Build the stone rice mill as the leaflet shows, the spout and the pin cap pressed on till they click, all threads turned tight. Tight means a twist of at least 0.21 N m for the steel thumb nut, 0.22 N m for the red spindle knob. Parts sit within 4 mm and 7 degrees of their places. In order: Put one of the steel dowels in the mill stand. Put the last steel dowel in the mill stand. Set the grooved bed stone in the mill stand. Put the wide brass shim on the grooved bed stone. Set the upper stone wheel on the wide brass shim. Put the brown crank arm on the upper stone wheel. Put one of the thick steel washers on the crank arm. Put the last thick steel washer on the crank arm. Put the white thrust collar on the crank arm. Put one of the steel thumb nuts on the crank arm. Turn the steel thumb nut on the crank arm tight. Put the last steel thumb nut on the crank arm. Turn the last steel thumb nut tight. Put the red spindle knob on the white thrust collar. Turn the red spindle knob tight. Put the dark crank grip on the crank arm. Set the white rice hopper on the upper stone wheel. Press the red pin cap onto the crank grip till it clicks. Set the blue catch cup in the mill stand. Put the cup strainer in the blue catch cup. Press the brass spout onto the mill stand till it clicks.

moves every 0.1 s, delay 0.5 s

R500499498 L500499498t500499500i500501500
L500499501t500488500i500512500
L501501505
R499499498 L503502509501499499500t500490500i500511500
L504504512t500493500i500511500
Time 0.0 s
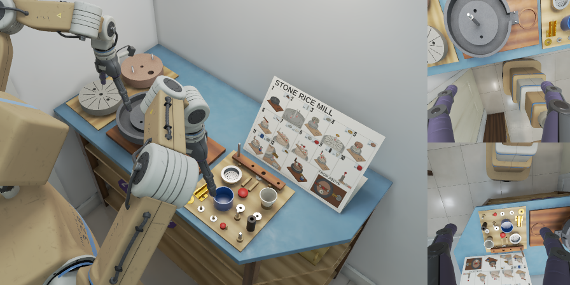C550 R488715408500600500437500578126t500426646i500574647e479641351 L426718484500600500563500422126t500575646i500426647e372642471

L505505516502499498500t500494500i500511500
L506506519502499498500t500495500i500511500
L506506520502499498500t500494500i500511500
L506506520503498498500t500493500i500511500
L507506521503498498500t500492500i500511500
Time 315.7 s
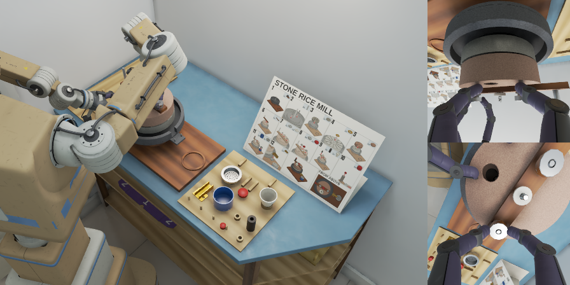C550 R453752509504600502526497597026t500478645i500521646e469665460 L426757510570558542448500586050t500534646i500467647e328687491

R499498498498446498500
R499498499498446498500t500499500i500502500 Li500499500
R499498499498446499500i500502501e497499501
R499498499498445499500e498504502
R499499498498446499500
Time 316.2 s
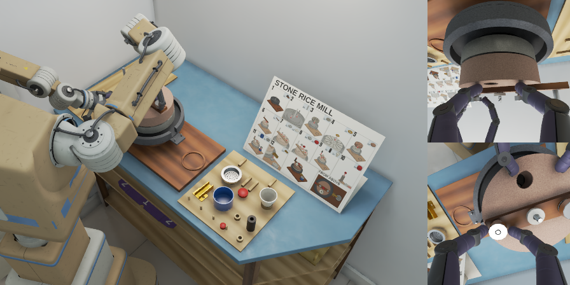C550 R453752509504600502433501574031t500476645i500523646e468661460 L426757510570558542448500586050t500534646i500467647e328687491

R499499499498446499500e497502502
R499498499498445499500t500499501
R499498498498446498500e497502502
R498498498498445498500e498504502
R498499498497446499500
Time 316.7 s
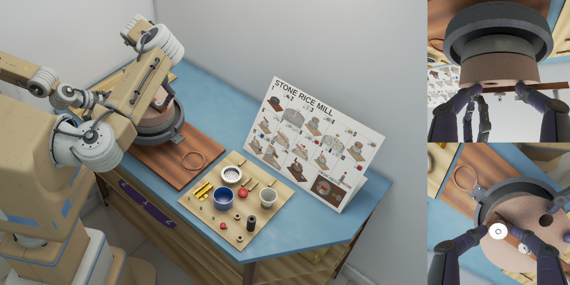C550 R453752509504600502400504495034t500475645i500525647e467659460 L426757510570558542448500586050t500534646i500467647e328687491

R499499499498445499500e496500502
R499498499498445499500e498503502
R499498499498445499500e498504502
R499498499498446499500e497502502
R499499499498445499500e497502502
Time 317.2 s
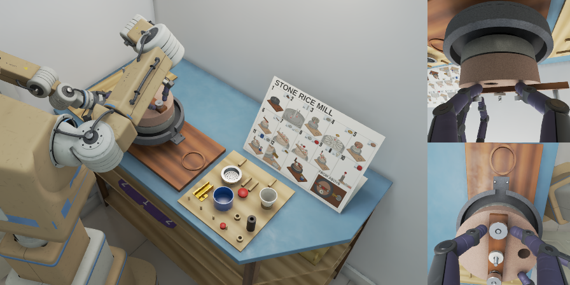C550 R453752509504600502458503409035t500474646i500525647e467659460 L426757510570558542448500586050t500534646i500467646e328687491

R499498498498446499500
R499499498498445498500e498501501
R499498499498446498500e498505502
R499499499498446499500
R499498499498446499500e498501501
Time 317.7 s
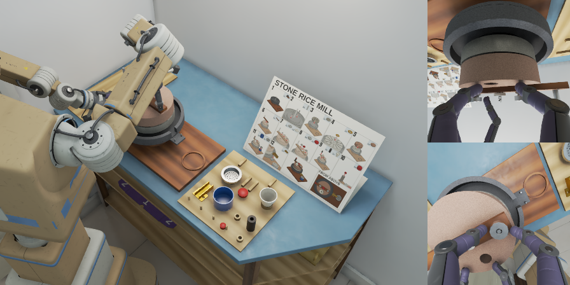C550 R453752509504600502554499416035t500474646i500525647e467659460 L426757510570558542448500586050t500534646i500467646e328687491

R498498498498446499500t500506500i500495500
R499499498498445499500
R499498499498457499500t500506500i500495500
R499498499499478499500t500502499i500499499
Rt500510496i500486495 Lt500500499
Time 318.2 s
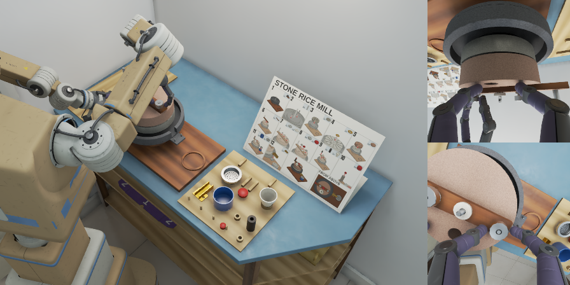C550 R453752509504600502600496498034t500474646i500525647e467659460 L426757510570558542448500586050t500534646i500467646e328687491

Rt500519492i500474489
Rt500524489i500466483
Lt500500501
R499498499500504500500t500524489 Lt500500501
R499498499501519501500i500468484
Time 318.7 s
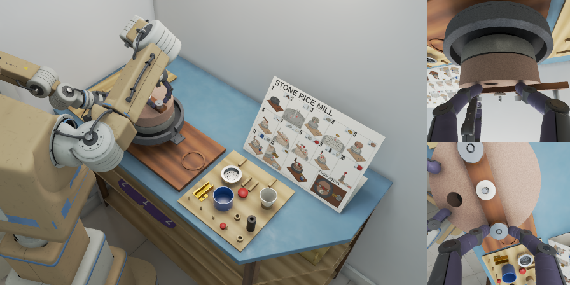C550 R453752509504600502589495546026t500479646i500521646e465656460 L426757510570558542448500586050t500534646i500467646e328687491

R499498499502535501500
R499498499502542501500 Li500500501
R499498499502545501500
R499498498502546501500
R499498499502545500500
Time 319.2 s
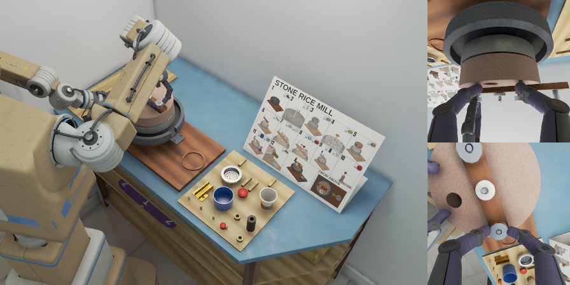C550 R453752509504600502595496529022t500480645i500519646e466657460 L426757510570558542448500586050t500534646i500467646e328687491

R499498499501545500500 L499501499
R498498498501543501500 Li500499500
R498498497501533501500 Lt500499500
R497498496501522501500 Li500497500
R497498496501517500500t500512496i500482492e496499502 Li500495501
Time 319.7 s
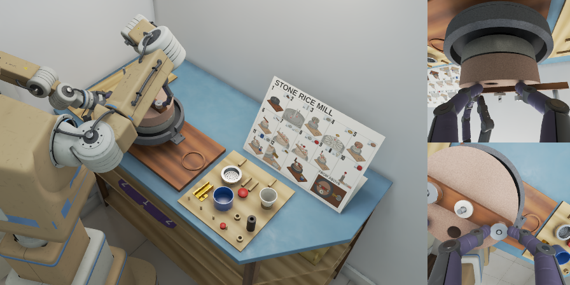C550 R453752509504600503591497459022t500481645i500519646e468661460 L426757510570558542448500586050t500534646i500467647e327687491

R497499497501515500500t500507499i500490497e496499502 Li500495501
R497499498500514500500t500505499i500493498
R497500498500516501500t500504499i500495499 Lt500498500i500495501
R497500498501526501500t500499501i500500501e496500502 Li500494501
R497500498502537501500t500491503i500512505
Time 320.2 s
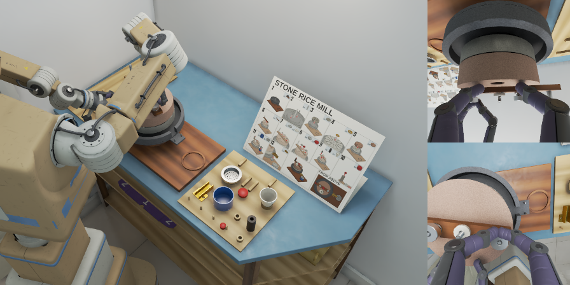C550 R454752509504600502553500416000t500493642i500504641e469663460 L426757510570558542448500586049t500534646i500469646e328687491

R496500498502541501500i500514505e496500502 Li500494501
R495501498501527501500i500515505 Lt500498499
R495501498500511500500i500515505 Li500495500
Ri500515505
Ri500514505
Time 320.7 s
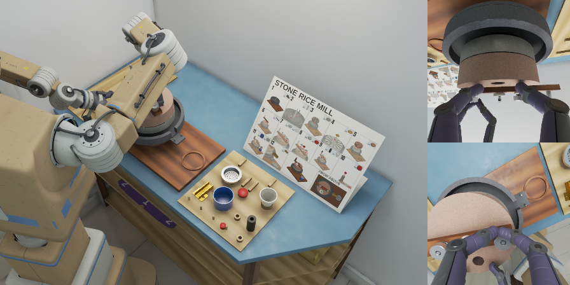C550 R454751509504600502509502400003t500488645i500507643e469663460 L426757510570558542448500586050t500534646i500468647e328687491

R499498498500500500500i500515505 L499498499500500500500i500495501
Lt500500501
Ri500514503 Lt500501500
Ri500505501 Lt500501500
Ri500498499 Lt500501500i500498500
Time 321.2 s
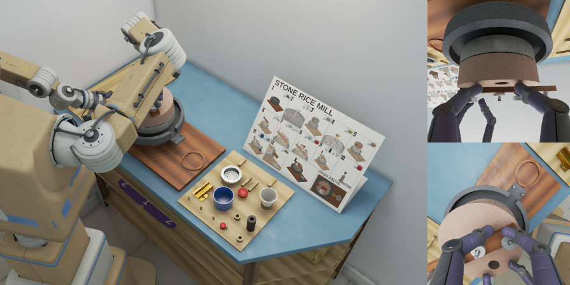C550 R454751510504600502491502400012t500484646i500513645e468662460 L426757510570558542448500586050t500533645i500466646e327687491

R499499499t500496500i500495498 Li500499500
Rt500488500i500502497 Li500500501
Ri500504498 Li500501500
Ri500506498
Ri500503499 Li500501500
Rt500499500i500501500
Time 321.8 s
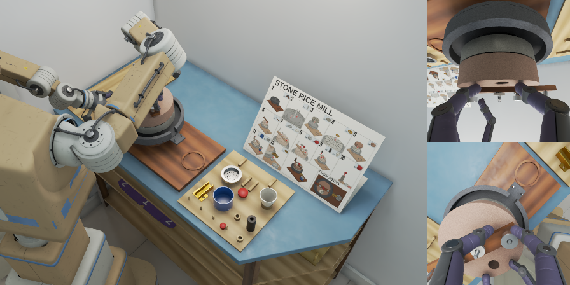C550 R454751509504600502491502400025t500484646i500526649e468662460 L426757510570558542448500586053t500533646i500464647e327687491

Ri500499501 Li500502500
R498495499
R498491499 Li500502500
R499490498 Li500503499
R499491498
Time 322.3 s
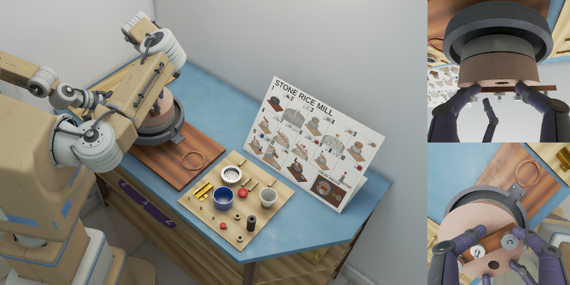C550 R454751509504600502491502400041t500472646i500529646e468662460 L426757510570558542448500586052t500534646i500465647e327687491

R499493498
Li500501500
hold
Li500499500
hold
hold
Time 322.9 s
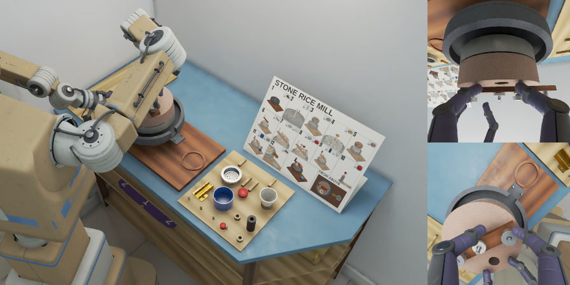C550 R454748509504600502491502400040t500472646i500528647e468660460 L426757510570558542448500586050t500534646i500467646e327687491

hold
R499499498
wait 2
R494499495500500501500t500502500i500498500
R489499491499500502500t500506499i500491498e498496500
R487500490499500503500t500501500i500498500e499495499
R488500490499500503500t500500501e500499500
R492503493t500499501
R495507496
R498509498
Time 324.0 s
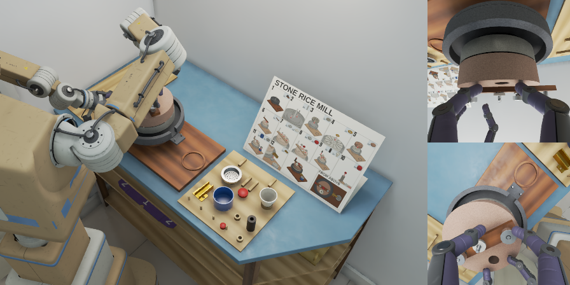C550 R452748508503600501491502400035t500474646i500525647e469659459 L426757510570558542448500586050t500534646i500467646e328687491

R498508498
R499505498
hold
hold
hold
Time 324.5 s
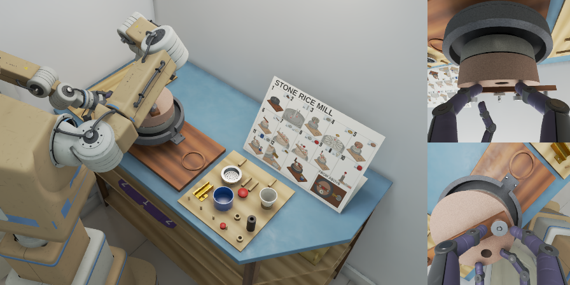C550 R449751505500600501491501400034t500474646i500525647e470660459 L426757510570558542448500586050t500534646i500467646e328687491

Rt500506500i500495500
hold
Rt500506500i500494500
Rt500502499i500499499
Rt500510496i500486495
Rt500519492i500474488
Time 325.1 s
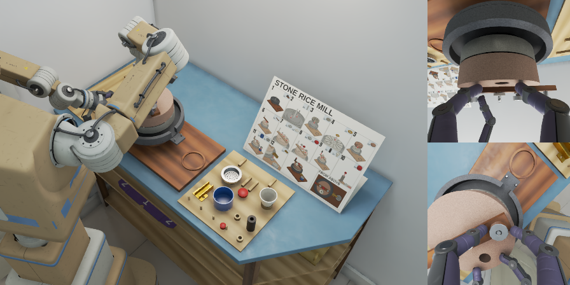C550 R449752505500600501491501400032t500476646i500524647e470661459 L426757510570558542448500586050t500534646i500467646e328687491

Rt500524489i500466483
Li500500501
Lt500500501
hold
hold
hold
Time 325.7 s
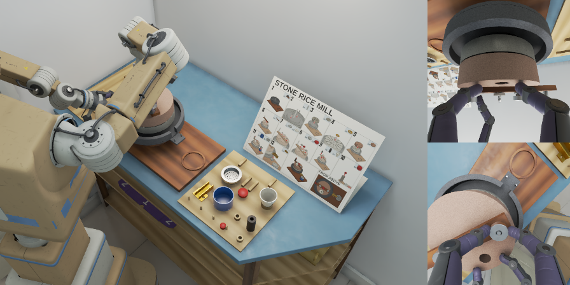C550 R449753505500600501491501400023t500481646i500520646e470662459 L426757510570558542448500586050t500533646i500467646e328687491

Lt500500499
hold
R499497499 Li500501500
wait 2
R498497498500517500500 L498500499
R498497498500534500500
R499497499500542500500e499503501 L499500499
R499497499500542500500
R499497499500543500500e497502502 L499500499
R499499499500484500500e498500501 L499498499i500499500
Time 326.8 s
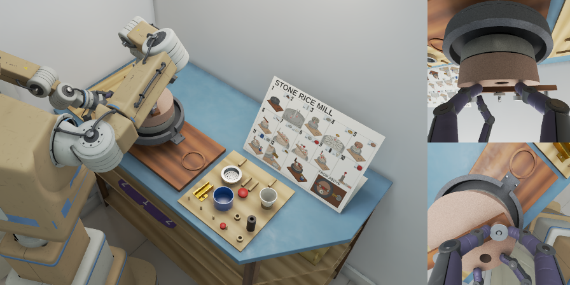C550 R449753505500600500488501401022t500481646i500520646e470662459 L426757510570558542448500586050t500533646i500467647e327687491

hold
hold
hold
L498499499i500499500
R498498498500503500500t500526487i500463480
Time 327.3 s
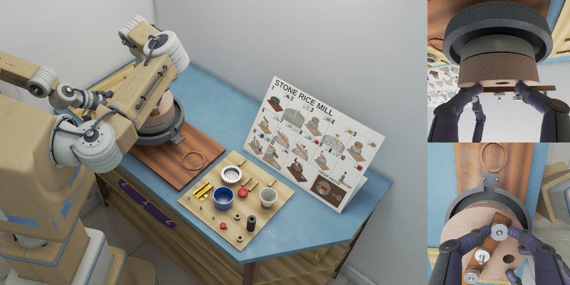C550 R449752505500600500439500421021t500482645i500519646e470663459 L426757510570558542448500586049t500533646i500468647e327687491

R498498498500508500500t500527486i500462479 L498500499
R499498498500512500500
R499498498500513500500 L499500499
R499498498500513500500e496499502
R499498499500514500500
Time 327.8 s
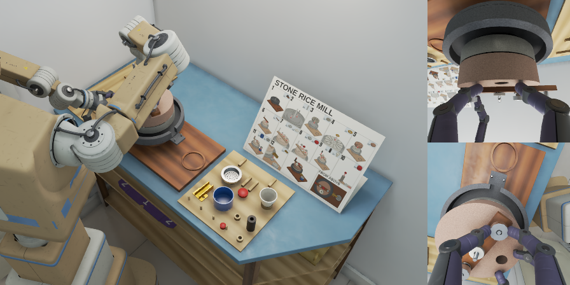C550 R449752505500600500450500413021t500481645i500519646e470663459 L426757510570558542448500586050t500533646i500467647e327687491

R499498499500511500500
hold
Lt500500501
hold
Li500498501
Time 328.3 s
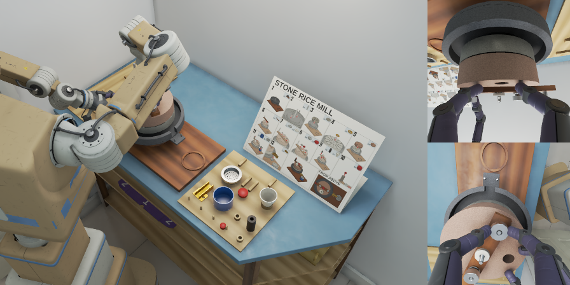C550 R449752505500600500430500428021t500482645i500519646e470663459 L426757510570558542448500586049t500534646i500468646e327687491

Rt500514495i500479492
Rt500499500i500499500 Li500498501
Rt500498500i500502500
Rt500497500i500502500
Lt500500499i500498500
R499499498500501499500
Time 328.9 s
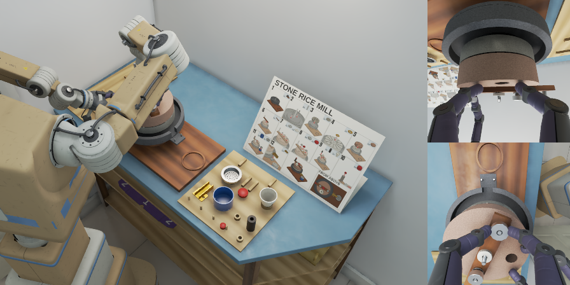C550 R449752505500600500429500429022t500482645i500520646e470663459 L426757510570558542448500585049t500534647i500468647e327687491

L499498499
L499494499
R500498499 L499493499
R501498500 Li500501500
R503499501 Li500501500
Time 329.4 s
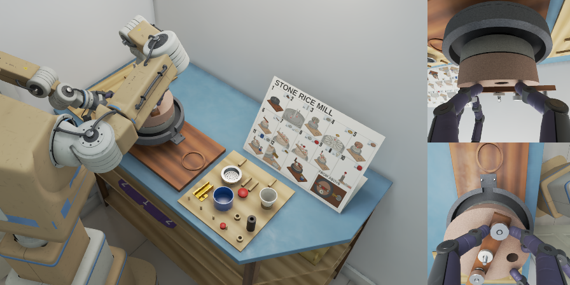C550 R449752505500600500428500430028t500478645i500523646e470663459 L426757510570558542448500586050t500533646i500467647e327688491

R505499502
R507498503 L499498499
R508498504i500495499
R507499505501500500500
R506499505i500492498
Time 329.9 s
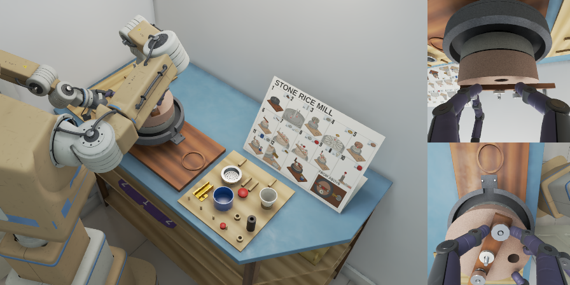C550 R450752506500600500428500430030t500478645i500525647e470663459 L426756510570558542448500586050t500533646i500466647e327687491

R504498505
R503498504i500491498
R501499503i500491498
Ri500490497 L498501499
Ri500490497 L498503499
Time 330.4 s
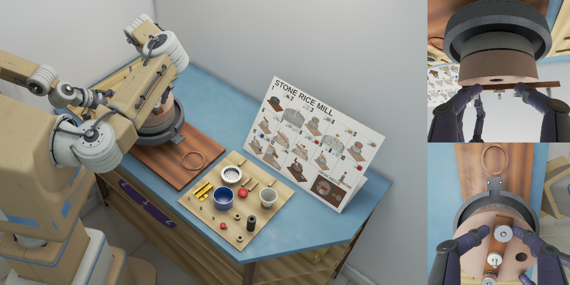C550 R454752508500600500428500430033t500478645i500527647e470664460 L426755510570558542448500586050t500533646i500467647e327687491

R498498501i500490497 L499504499
L499503499
hold
Ri500492498
Li500501500
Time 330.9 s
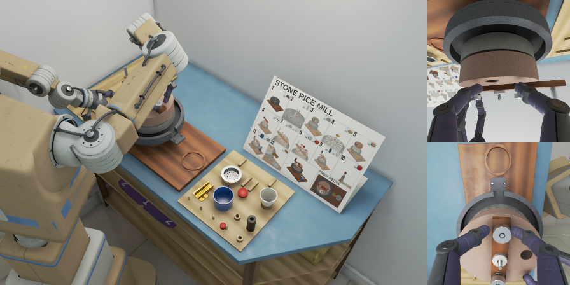C550 R455753509500600500428500430030t500478645i500524646e469664460 L426756510570558542448500586050t500533646i500467647e327687491

hold
R499498499500500500500 Li500502500
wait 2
Ri500493499
Rt500496500i500497499 Lt500500501
Rt500495500i500499499 Li500503500
Ri500500499
Ri500501500 Li500503499
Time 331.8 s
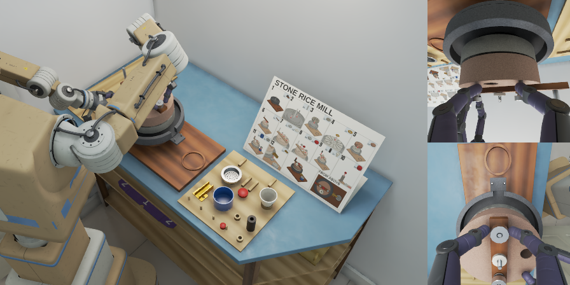C550 R455753509500600500429500430028t500478645i500522646e469664460 L426757510570558542448501586051t500533646i500466647e327688491

R499495499500501500500t500495501i500505501
R500486498500503500500i500506501
R506483492500508500500i500506500e506488494 Li500501500
R518494477500516500500i500503500e524492484 Lt500501500i500499501
R528507465500521500500i500502500e537502476 Li500498501
R533514461500523500500
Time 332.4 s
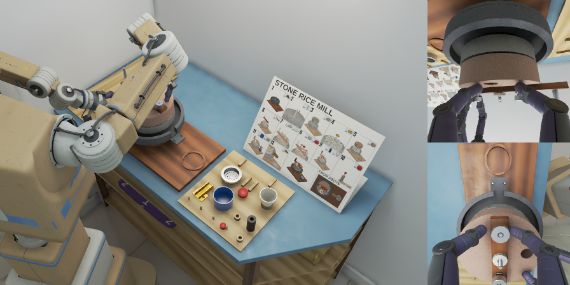C550 R455752509500600500428500430037t500472646i500526646e469664460 L426757510570558542448500586049t500533646i500468646e327688491

R535517461499523500500 Lt500501499
R534518463499524500500 Li500497500
R535520464499526500500
R536521465500526500500 Lt500501500
R537521466500527500500 Li500497501
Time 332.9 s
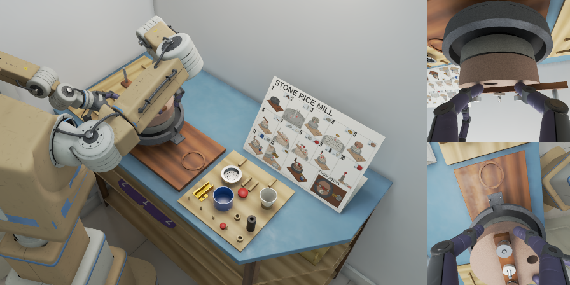C550 R468753495500600501409500457045t500469646i500531646e484662450 L426757510570558542448500586048t500533646i500469646e327688491

R537521468500528500500 Lt500501501
R538521469500528499500 Li500496501
R539521469500527499500
R539521469500527499500
R538521469500525499500
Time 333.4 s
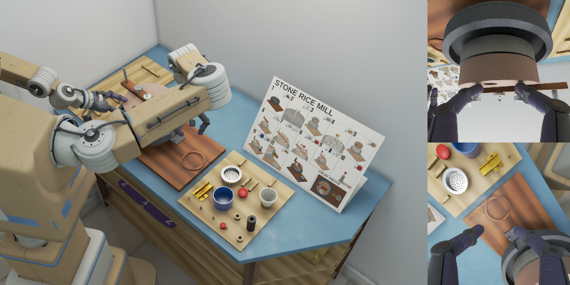C550 R485763479499600500400499499046t500469646i500531646e500670432 L426757510570558542448500586049t500534645i500468646e327688491

R537521469500524499500
R537521469500523500500
R536521470501521500500
R531522473501519499500
R522521480500515499500 Li500496501
